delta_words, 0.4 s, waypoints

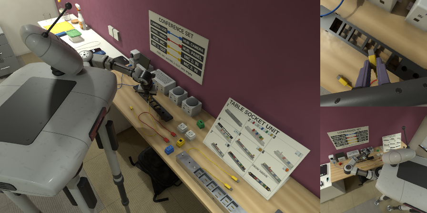R -69 925 1086, 6 94 34, 98 0 -19, 14. Base. Camera 1007, 0 68 73, 100 0 0

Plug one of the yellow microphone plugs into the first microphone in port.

R right 41 down 9 away 9 cw 26 tipright 1 close 14 B500500500
